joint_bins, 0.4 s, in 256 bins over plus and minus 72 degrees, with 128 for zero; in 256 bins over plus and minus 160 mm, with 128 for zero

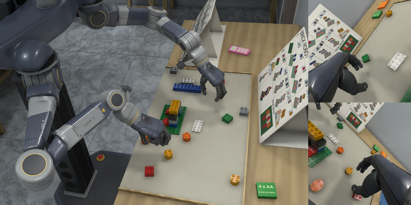R joints 67 72 -103 129 36 -71 59, 403 -172 108, 0 0 -100, 99 16 0, 43, tips 15 18 124, 23 75 125, 6 76 125, -10 41 66, -22 39 60. L joints 41 67 -85 89 53 -61 25, 566 120 91, -2 0 -100, -91 41 2, 43, tips 15 -17 125, 24 -75 125, 7 -75 125, -10 -40 66, -21 -40 59. Torso joints 549. Base. Camera 667 -898 976, -24 71 -67, 97 24 -9

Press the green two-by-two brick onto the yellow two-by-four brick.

156 131 110 121 129 159 105 114 128 128 128 128 128 128 128 128 128 128 128 128 128 128 128 101 130 133 89 144 142 101 115 128 128 128 128 128 128 128 128 128 128 128 128 128 128 128 128 128 128 128
